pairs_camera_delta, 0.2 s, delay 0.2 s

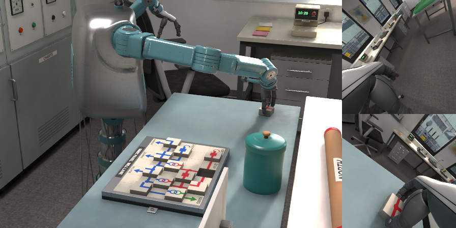R 397 -27 2025, -1 92 39, 49 -34 80, 47, tips 15 12 125, 21 73 126, 4 74 126. L -12 -405 2523, -1 92 39, -88 17 -44, 96, tips 15 12 123, 21 -106 124, 4 -106 125. Base. Camera 789, 1 -92 -39

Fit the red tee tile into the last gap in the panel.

R: position x=-4 y=-31 z=-22 rotation rx=-0.1 ry=+2.3 rz=+1.0 grip=-17 thumb thumb_x=+3 thumb_y=+35 thumb_z=-8 index index_x=-1 index_y=-22 index_z=-6 middle middle_x=+0 middle_y=-10 middle_z=-4 | L: position x=+0 y=+0 z=+0 | base forward=+0 left=+0 turn_left=+0.0
